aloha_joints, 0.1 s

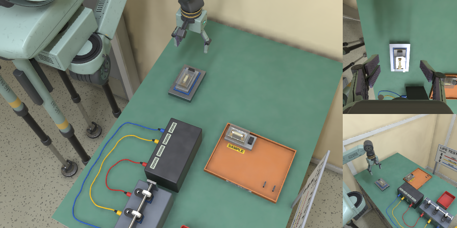R joints -99 111 58 115 56 107 64, 516 202 169, 0 0 -100, 100 -2 0, 90. Torso joints 577. Base. Camera 870 -547 1118, -27 43 -86, 90 43 -7
[-1.736, 1.932, 1.017, 2.013, 0.980, 1.867, 1.119, 0.75, 0.577, 0.000, 0.000, 0.000]

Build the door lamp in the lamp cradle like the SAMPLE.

done
